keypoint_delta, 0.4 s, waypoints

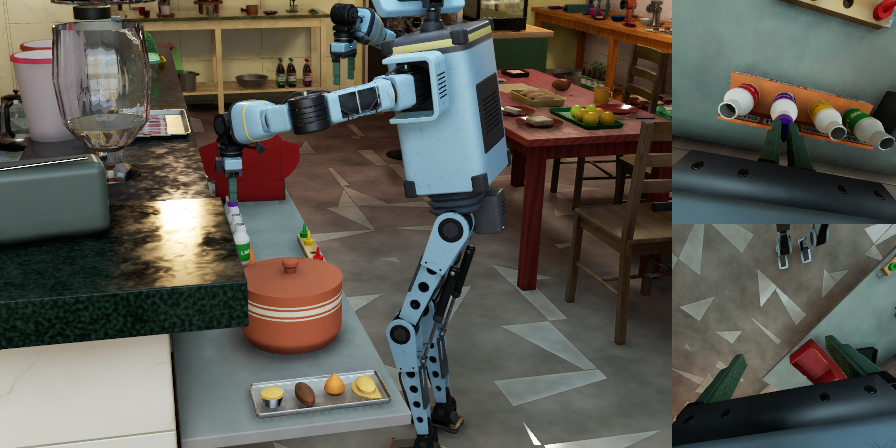R 26 500 2903, 0 100 -1, -39 -1 -92, 110. L -291 738 2346, -1 100 -1, 21 -1 -98, 10. Base. Camera 917, 0 33 94, 100 0 0

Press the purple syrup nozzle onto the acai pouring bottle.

R498498499499499500499499500 L499495499500500511504500491
